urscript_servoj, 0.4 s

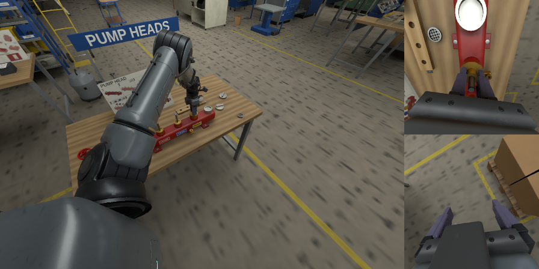R joints -29 18 -14 131 6 -71 17, 348 -219 848, 48 0 -88, 0 -100 0, 94. L joints -53 131 -44 73 16 39 -44, 309 758 956, 0 0 -100, 13 -99 0, 25. Torso joints 468. Base. Head 75 52. Camera 180 73 1595, 16 60 -78, 96 -26 0
servoj([-0.5042, 0.3145, -0.2402, 2.2800, 0.1090, -1.2463, 0.2883]) # right
rq_move(0) # right
servoj([-0.9211, 2.2801, -0.7645, 1.2811, 0.2836, 0.6874, -0.7600]) # left
rq_move(186) # left
set_torso([0.468])
set_base([0.000, 0.000, 0.0000])
set_head([1.3053, 0.9003])

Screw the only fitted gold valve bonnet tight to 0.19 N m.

servoj([-0.8997, 2.2704, -0.7517, 1.2853, 0.2410, 0.6929, -0.6854]) # left
rq_move(146) # left
set_base([0.000, 0.000, 0.0001])
set_head([1.3037, 0.9007])
